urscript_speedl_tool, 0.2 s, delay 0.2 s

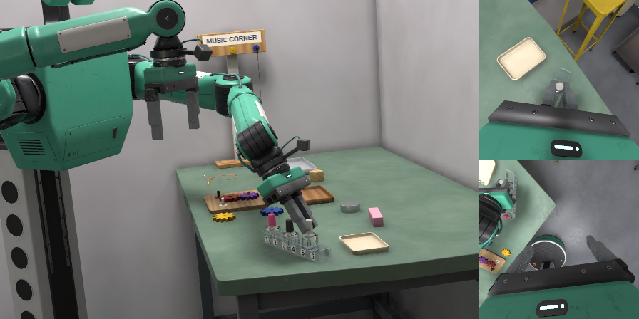R -139 197 1372, 0 100 0, -51 0 -86, 110. L 106 433 1441, 44 83 -35, -64 1 -77, 16. Camera 502, -2 19 98, 100 8 0

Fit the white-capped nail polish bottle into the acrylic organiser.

speedl(in_tool([0.000, 0.000, 0.000, 0.00, 0.00, 0.00]), a=5) # right
rq_move(0) # right
speedl(in_tool([-0.011, 0.000, 0.013, 0.00, 0.00, 0.00]), a=5) # left
rq_move(255) # left
